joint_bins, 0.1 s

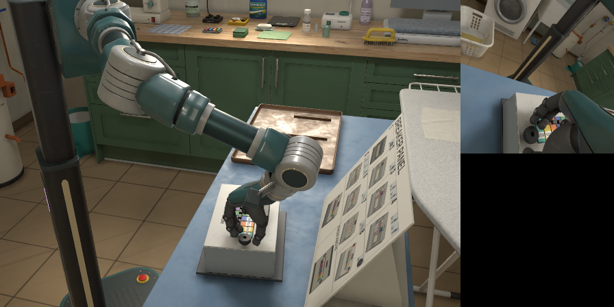R joints 94 103 -118 63 -62 100 26, 168 -626 105, 2 0 -100, -35 93 -1, 34, tips 15 22 124, 24 71 126, 6 71 125, -10 40 65, -21 40 59. Torso joints 794. Base. Camera -200 -1265 695, 41 78 -48, 88 -47 -1

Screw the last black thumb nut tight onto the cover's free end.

124 128 133 142 106 130 102 91 128 128 128 128 128 128 128 128 128 128 128 128 128 128 128 128 128 128 128
